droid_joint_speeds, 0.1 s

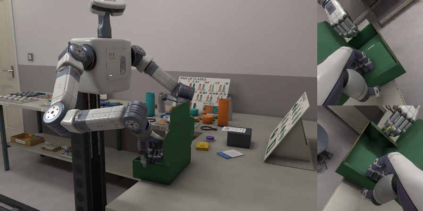R joints 34 39 -21 79 82 -97 -82, 522 -295 885, 1 1 -100, -11 99 0, 30, tips 15 24 124, 21 69 126, 4 69 124, -13 70 122, -27 71 110. L joints 48 22 -62 96 68 -63 -24, 482 -48 895, 1 -6 -100, -13 99 -6, 41, tips 15 -17 124, 21 -72 125, 4 -75 125, -12 -77 122, -27 -78 109. Torso joints 743. Base. Camera 1060 -1052 1280, -53 82 -20, 84 55 0

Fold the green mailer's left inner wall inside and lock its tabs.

[0.00, 0.00, 0.00, 0.00, 0.00, 0.00, -0.01, 0.64, 0.000, 0.000, 0.000, 0.000, 0.000, 0.000, 0.000, 0.000, 0.000, 0.000, 0.000, 0.000, 0.000, 0.000, 0.000, 0.01, -0.14, -0.10, -0.17, -0.09, -0.02, -0.02, 0.51, 0.000, 0.000, 0.000, 0.000, 0.000, 0.000, 0.000, 0.000, 0.000, 0.000, 0.000, 0.000, 0.000, 0.000, 0.000, 0.000, 0.000, 0.000, 0.00]
